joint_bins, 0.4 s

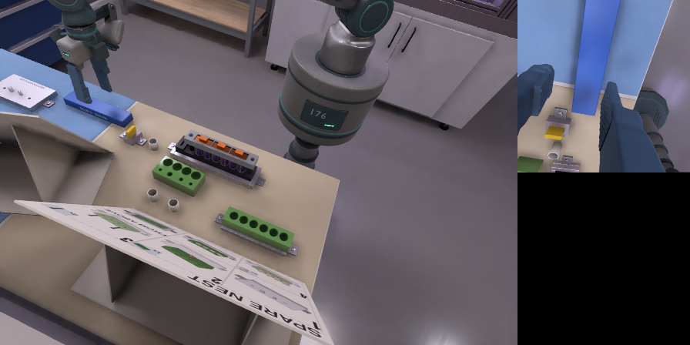R joints 58 62 53 0 66 -137, 417 -619 83, -1 2 -100, -98 19 2, 56. Torso joints 259. Base. Camera 950 -111 605, -61 -5 -79, -26 95 14

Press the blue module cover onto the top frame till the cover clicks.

131 139 115 128 128 111 158 128 128 128 128
